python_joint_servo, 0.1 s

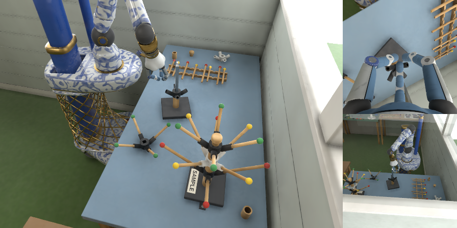R joints -13 15 -63 124 38 58 -98, 363 -180 157, 20 23 -95, 87 41 28, 10, tips 0 -12 144, 12 7 143, -12 6 143. Torso joints 457. Base. Camera 469 -1070 819, -4 70 -71, 100 7 1
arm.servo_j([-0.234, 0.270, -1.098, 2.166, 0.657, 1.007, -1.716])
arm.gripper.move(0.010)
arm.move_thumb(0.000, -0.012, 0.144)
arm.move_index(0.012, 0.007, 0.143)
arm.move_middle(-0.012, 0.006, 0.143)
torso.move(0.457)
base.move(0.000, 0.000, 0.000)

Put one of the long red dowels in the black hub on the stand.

arm.servo_j([-0.542, 0.176, -1.150, 2.250, 0.531, 0.866, -1.262])
arm.gripper.move(0.021)
arm.move_thumb(0.000, -0.018, 0.146)
arm.move_index(0.016, 0.009, 0.146)
arm.move_middle(-0.016, 0.010, 0.146)
